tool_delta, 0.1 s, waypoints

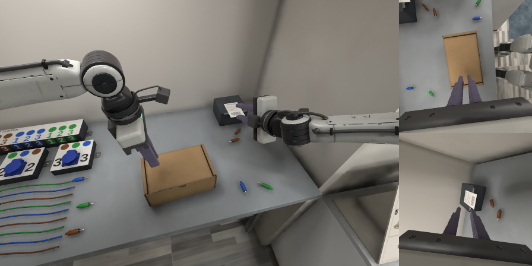R 146 413 507, -28 47 83, 10 88 -46, 30. L -125 406 294, 14 99 4, 29 0 -96, 14. Base. Camera 551, 0 72 70, 100 0 0

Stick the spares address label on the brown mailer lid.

R518514499488510500500 L500501500500500500500 B500500500
